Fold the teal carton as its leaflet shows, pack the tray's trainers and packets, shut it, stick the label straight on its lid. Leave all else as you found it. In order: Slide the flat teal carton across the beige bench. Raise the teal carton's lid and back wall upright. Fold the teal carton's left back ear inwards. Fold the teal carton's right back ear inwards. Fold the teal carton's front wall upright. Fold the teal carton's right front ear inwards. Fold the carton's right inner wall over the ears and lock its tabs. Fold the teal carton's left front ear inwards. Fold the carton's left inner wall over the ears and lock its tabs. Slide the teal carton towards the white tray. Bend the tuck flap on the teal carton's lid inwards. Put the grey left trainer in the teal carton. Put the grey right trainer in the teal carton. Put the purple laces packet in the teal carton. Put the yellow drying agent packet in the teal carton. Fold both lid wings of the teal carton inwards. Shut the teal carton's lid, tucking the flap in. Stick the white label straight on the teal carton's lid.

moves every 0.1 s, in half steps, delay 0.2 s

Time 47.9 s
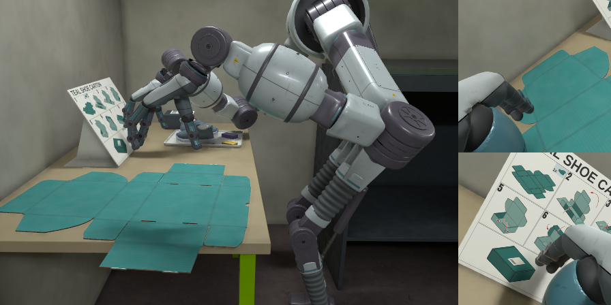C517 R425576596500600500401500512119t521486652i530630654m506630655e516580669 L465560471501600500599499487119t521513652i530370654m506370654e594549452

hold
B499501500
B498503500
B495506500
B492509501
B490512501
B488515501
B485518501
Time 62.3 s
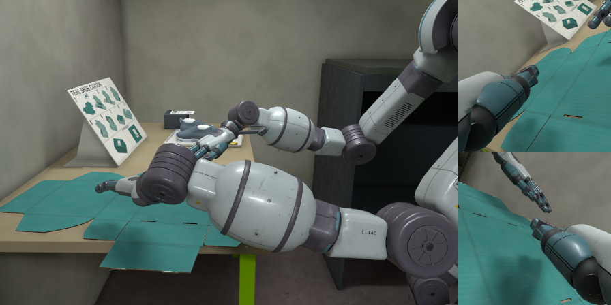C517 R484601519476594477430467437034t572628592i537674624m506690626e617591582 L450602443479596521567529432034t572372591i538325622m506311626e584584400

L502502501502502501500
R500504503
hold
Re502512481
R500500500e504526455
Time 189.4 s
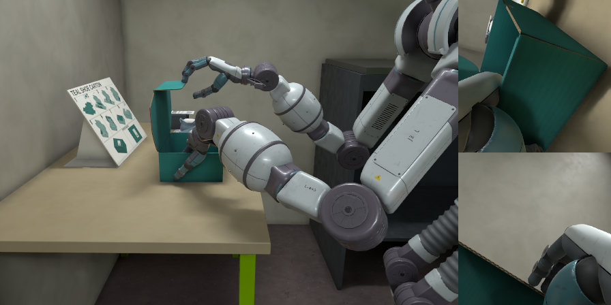C517 R470534570420559499441420499042t522527654i530590655m506589655e613598596 L465602529441581498503500400003t520449650i530426653m505425656e564584421

R477460500
R490486500500500497500
hold
hold
hold
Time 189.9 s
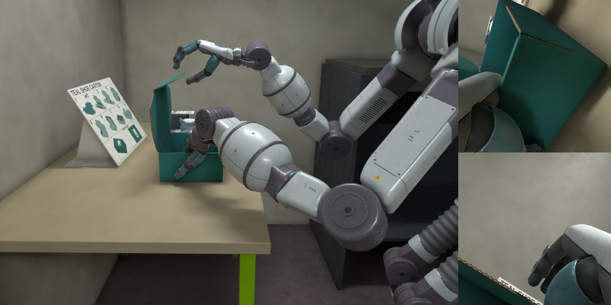C517 R465526570423564499436423499042t522527654i530589655m506589655e602591598 L465602529441581498503500400003t520449650i530426653m505425656e564584421

hold
R498502499
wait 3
L500510497
L500504497t507474488i500514495m500507497
Lt502491497i500505498m500503499
L501504498t499500500i499500500m501500500
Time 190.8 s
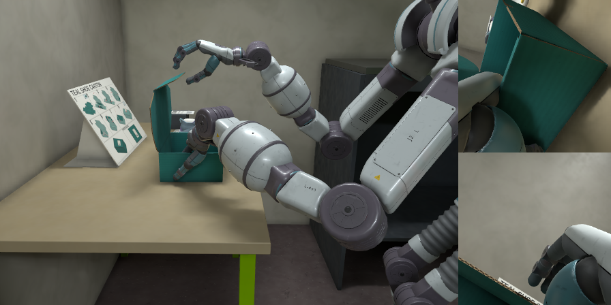C517 R465526570423564499436423499042t522527654i530589655m506589655e602592598 L465602529442581498503500400003t521449651i530426653m505425656e564584421

R500500500 Lt500501500i500499500m500499500
hold
Lt500500499i500499500m500499500
Lt500502500i500497500m500497500
Lt501511500i500492500m500492499
Lt501518502i500487501m500491499
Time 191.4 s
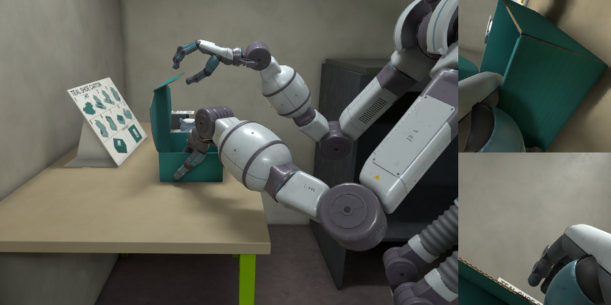C517 R465526570423564499436423499042t522527654i530589655m506589655e602591598 L465602529442581498503500400008t520452651i530423653m505422656e564584421

Lt501518502i500486501m501491499
Lt500513502i500489501m501493500
Li500493501m500496500
Li500495501
hold
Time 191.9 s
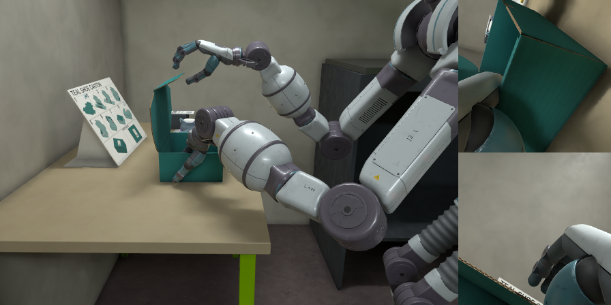C517 R465526570423564499436423499042t522527654i530589655m506589655e602591598 L465602529442581498503500400043t521472653i530407654m506410655e564584421

R506502505 L500502500t501501500
R535500527 L503492500499502512500
R566502552i500501500m500501500 L506478499499504522500i501498500
R568512566498506496500t500496500i500504500m500504500 L509466502499504524500i501501500
R549524567496514492500t500492500i500508500m500508500 L512454504500502517500i500503500
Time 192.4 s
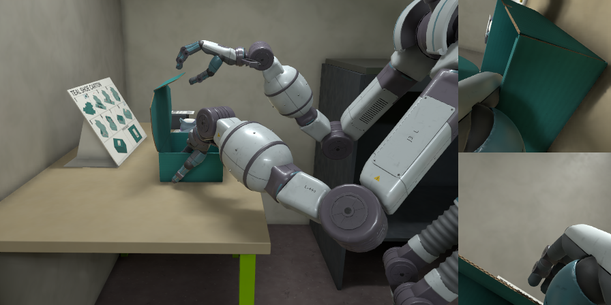C517 R472526575423564499436423499043t522527654i530589655m506589655e608593602 L465600528436577498502499400047t521474653i530403655m505409655e565584420

R519542564494524485500t500489500i500510500m500510500 L519440502500500500500i500504500
R496554565493530482500t500489500i500511500m500511500 L527424500500500483500i500504500
R487560563493534480500t500489500i500511500m500510500 L536414499502500471500i500503500
R488560566493534480500i500507500m500507500 L538414499504496465500i500503500
R489560567493534482500 L530430493505490466500
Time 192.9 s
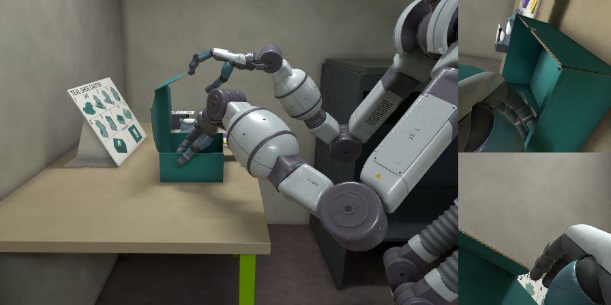C517 R477537593432573510429432517071t521513654i530604655m506604655e613596600 L471584529439579499501500400045t522474653i530408655m505409655e561581419

R489560567493534482500 L516450485507482470500
R488560566493536480500 L506470479510478473500
R486558565493536480500 L496478475514474475500
R486560565494534481500e472490487 L493484472514472478500
R487560568494534481500e476484512 L493486472513470480500
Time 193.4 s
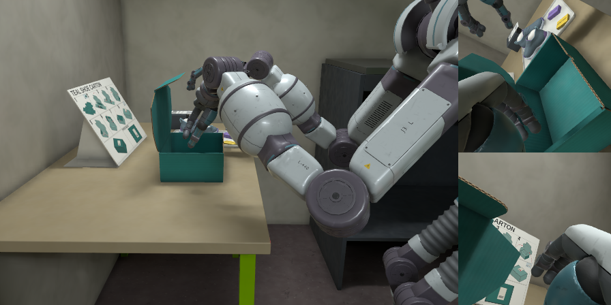C517 R475553611450584522428446543078t521509654i530607655m506607655e609597592 L476572525461592499517506402044t522474653i530410655m505409655e556577422

R489554572492534481500e474476528 L495486474513470480500
R486548575490534483500e464474518 L492486474513470480500
R485540576489534484500e456472505 L490486473513472480500
R484532578488534486500 L492486471513472480500
R484522581487534488500 L493486470514470481500
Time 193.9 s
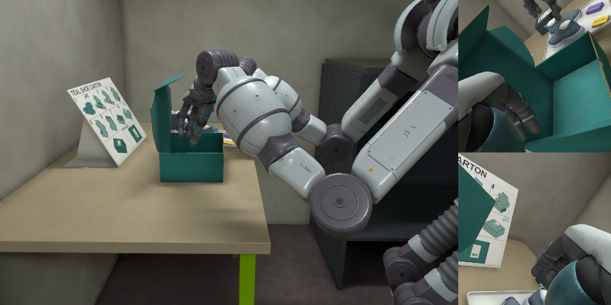C517 R473567630471592526437461567078t521509654i530607655m506607655e601592595 L475568518479598502544512411044t522474653i530410655m505409655e558579423

R483516585487534488500 L494488471512470481500e507512510
R481508588486534489500 L493488472512472481500e506510512
R480504593484534491500 L493486472513472480500
R480502593483532492500 L492486471514470481500
R481502591483532492500 L490488473514470481500
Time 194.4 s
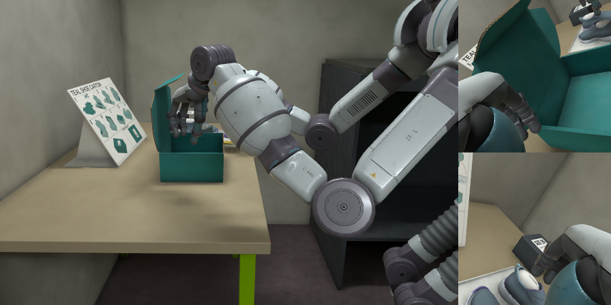C517 R469571652488598519457478588078t521509654i530607655m506607655e586580597 L473564511495599511568512427044t522474653i530410655m505409655e560581425

R483504590483534492500 L491488476513472482500
R483510582483534492500 L491488476515472484500
R487534560484532495500 L488490476516472485500
R492552534485530496500 L488490476517472488500
R498542513491520498500 L486490479517472488500
